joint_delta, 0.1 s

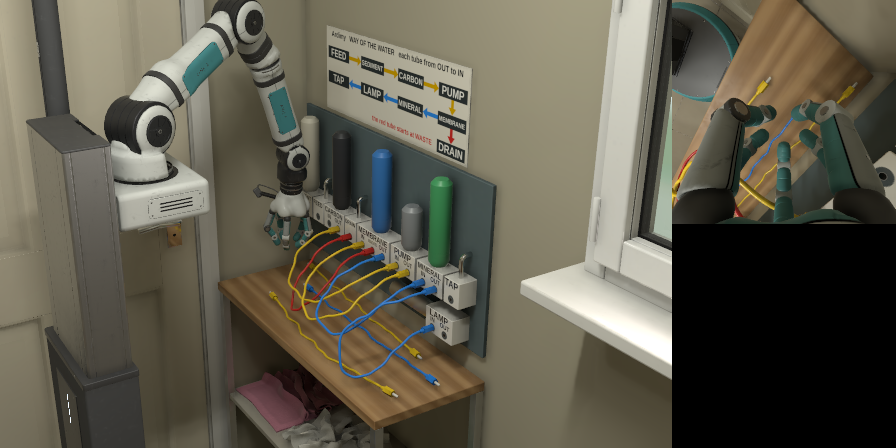R joints -20 53 106 24 19 17, 516 202 965, 0 14 -99, 94 -33 -5, 41, tips 0 -29 147, 27 -9 147, 17 23 147, -17 23 146, -27 -9 147. Torso joints 935. Base. Camera -578 -1834 1956, 48 79 -38, 85 -52 -1

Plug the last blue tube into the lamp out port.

R499592428510480483499t500500500i500500500m500500500r499500500l500500500 B500500500
